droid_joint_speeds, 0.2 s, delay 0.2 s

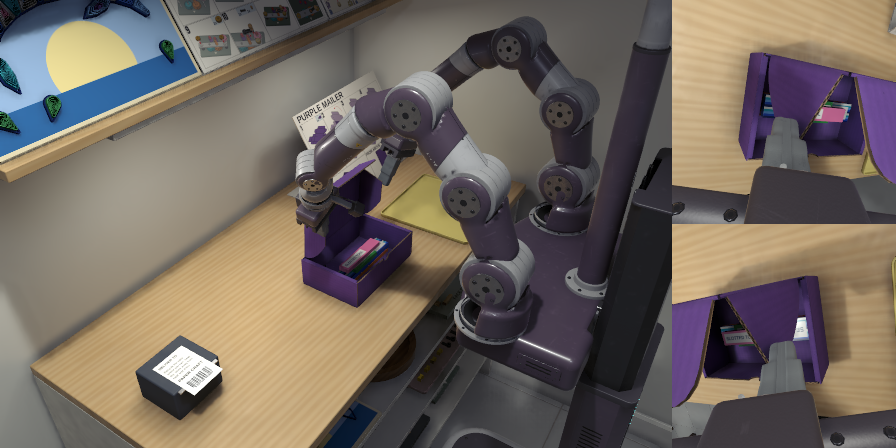R joints 4 10 27 97 36 38 -28, 480 -134 195, 23 35 -91, -1 -93 -36, 0. L joints 3 20 9 108 39 37 -31, 484 129 195, 23 -36 -90, -1 -93 37, 0. Torso joints 718. Base. Camera -198 1006 962, 49 -67 -56, -82 -57 -3

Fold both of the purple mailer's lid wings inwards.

[-0.02, -0.01, 0.00, 0.01, 0.00, -0.02, 0.02, 1.00, -0.02, -0.01, 0.00, 0.00, 0.00, -0.01, 0.02, 1.00, 0.000, 0.000, 0.000, 0.00]
